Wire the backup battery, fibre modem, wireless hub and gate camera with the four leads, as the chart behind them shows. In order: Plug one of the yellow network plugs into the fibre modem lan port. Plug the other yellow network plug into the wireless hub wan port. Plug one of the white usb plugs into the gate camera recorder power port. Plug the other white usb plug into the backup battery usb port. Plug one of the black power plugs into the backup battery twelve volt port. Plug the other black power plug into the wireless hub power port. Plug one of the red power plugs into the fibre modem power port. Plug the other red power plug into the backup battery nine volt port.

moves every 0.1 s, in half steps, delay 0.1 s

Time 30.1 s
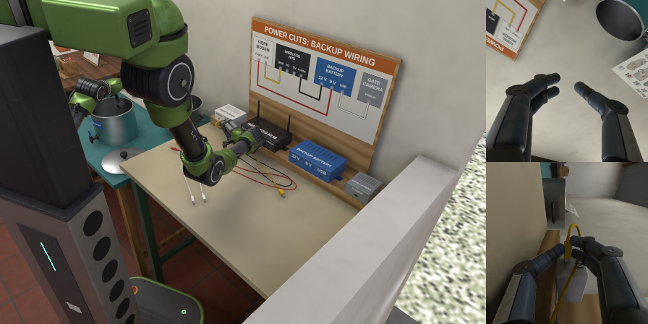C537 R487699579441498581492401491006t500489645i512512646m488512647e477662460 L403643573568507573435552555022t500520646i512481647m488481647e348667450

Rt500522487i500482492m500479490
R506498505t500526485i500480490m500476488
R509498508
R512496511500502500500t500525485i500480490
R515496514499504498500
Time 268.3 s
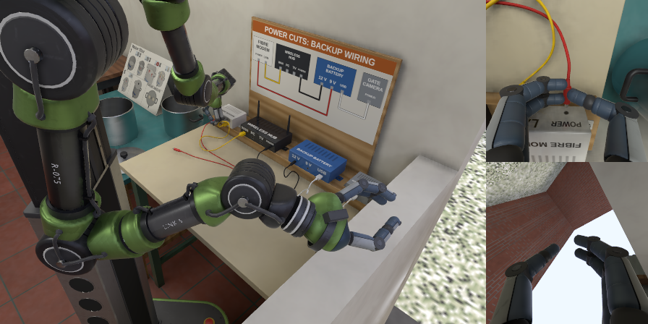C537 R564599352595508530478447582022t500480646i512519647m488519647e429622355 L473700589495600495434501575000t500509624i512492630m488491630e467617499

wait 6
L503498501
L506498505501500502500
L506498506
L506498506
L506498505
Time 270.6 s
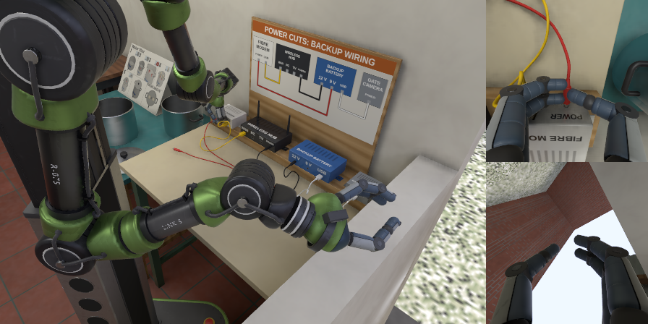C537 R564599351595508530478447582022t500480646i512519647m488519647e429622355 L476700592494600495434500575000t500509624i512492630m488491630e468615503

L509498510
L512498513503500497500
L513496515i500519487m500520487
L516496516
L516496518
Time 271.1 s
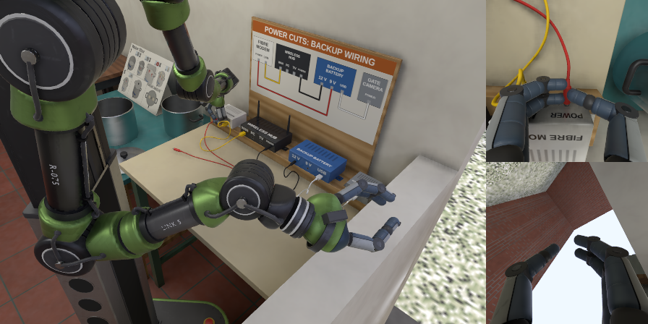C537 R563598351595507530478447582022t500480646i512519647m488519647e429622355 L476701592495600496434500575000t500509624i512492630m488491630e469614504

L519496519
L517496520
hold
L513496515502500499500
hold
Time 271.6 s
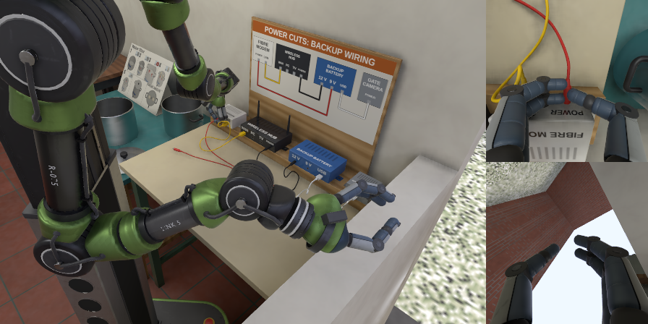C537 R563598351595507530478447582022t500480646i512519647m488519647e429622355 L477701593496600496435500576000t500509624i512492630m488491630e469614505

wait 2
L507496508
L501496504500498500500
L498496501499498503500
L497496497
L497496497
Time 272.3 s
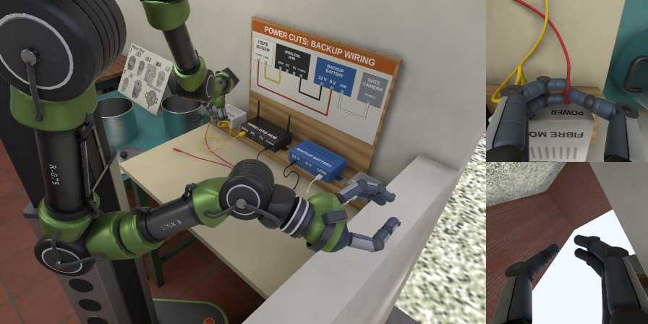C537 R564599351595508530478447582022t500480646i512519647m488519647e429622355 L477701593495600496435500576000t500509625i512492630m488491630e469615504

L496496495
L497496497498498501500
hold
L497498499t500481485
L500498500
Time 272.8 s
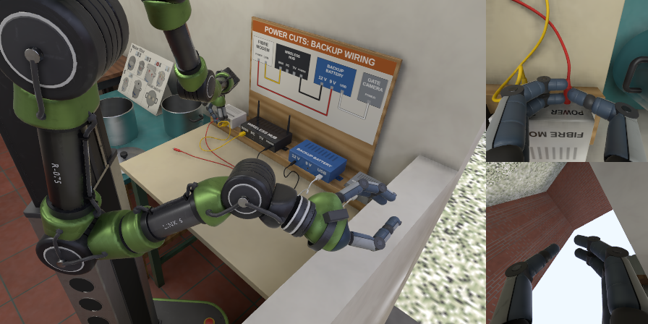C537 R564599352595508530478447582022t500480646i512519647m488519647e429622355 L477700593495600496434500575000t500509625i512492630m488491630e469614504

hold
hold
hold
hold
hold
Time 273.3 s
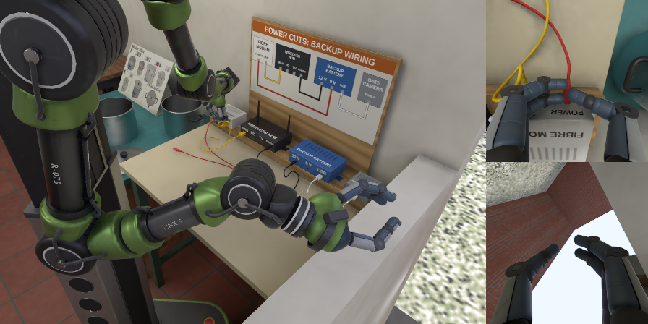C537 R564599351595508530478447582022t500480646i512519647m488519647e429622355 L477700593495600496434500575000t500509625i512492630m488491630e469614504

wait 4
Lt500482487i500517488m500518488
Lt500491495i500508494m500509494
Lt500503502i500496499m500497499
Lt500509505i500491501m500492501
Lt500510505i500490500m500492500
L499500498500500500500t500510504i500492501m500492500
L499498498t500503501i500497500m500494500
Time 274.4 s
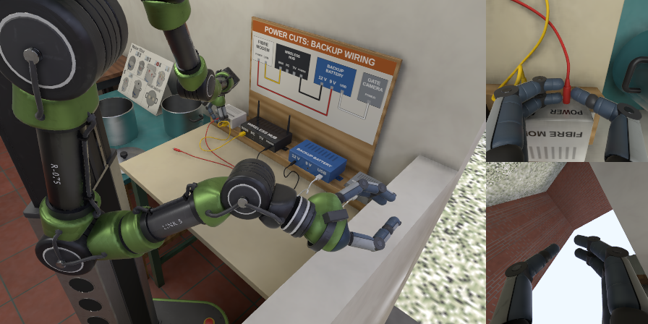C537 R564599352595508530478447582022t500480646i512519647m488519647e429622355 L477700593495600495434500575018t500518630i512483630m488483630e469614504

hold
hold
L499496498t500499500i500501500m500498501
L499494498
L499488498m500499501
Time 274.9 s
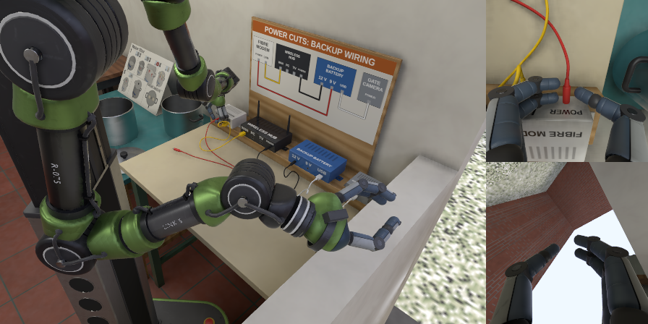C537 R564599352595508530478447582022t500480646i512519647m488519647e429622355 L477700593495600496434500575019t500518630i512483630m488481630e469614504

L499480498
L497470497m500500501
L493460492m500501501
L485448486
L481442481m500502499
